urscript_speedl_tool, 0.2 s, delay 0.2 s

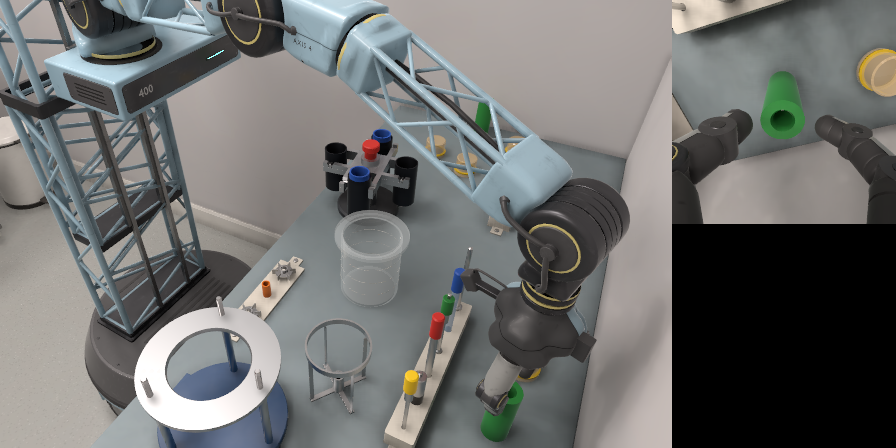R 237 621 399, 0 100 1, 72 -1 69, 52, tips 0 -39 176, 30 124 157, 0 37 178, -30 124 157. Base. Camera 746, 0 65 76, 100 0 0

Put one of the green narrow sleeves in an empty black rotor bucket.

speedl(in_tool([0.002, -0.002, 0.006, 0.00, 0.00, 0.00]), a=5)
rq_move(190)
set_thumb([0.000, 0.007, 0.000])
set_index([0.000, 0.000, 0.000])
set_middle([0.000, -0.009, 0.000])
set_ring([0.000, 0.000, 0.000])
set_base([0.000, 0.000, 0.00])
